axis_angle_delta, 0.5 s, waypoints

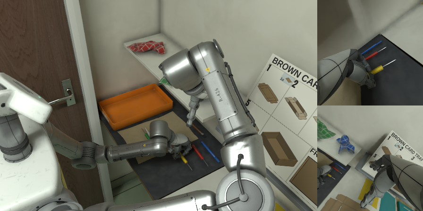R 566 -94 498, 0 0 -100, 100 0 0, 104, tips 9 -10 133, 25 112 135, 7 113 135, -11 113 131. L 660 141 24, 0 0 -100, -100 -1 0, 0, tips 18 -41 122, 19 -63 123, 7 -48 69, -11 -46 62. Base. Camera 96 -624 1108, 39 67 -64, 86 -51 -1

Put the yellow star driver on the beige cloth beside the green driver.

right position: 0.0 0.1 0.0
left position: -5.9 14.6 2.6; rotation: 0.15 -0.15 0.98 0.5; thumb: 0.0 -0.4 -0.1; index: 0.1 0.3 -0.1; middle: 0.0 0.0 0.0; ring: 0.0 0.0 0.0
base: 0.0 0.0 0.0
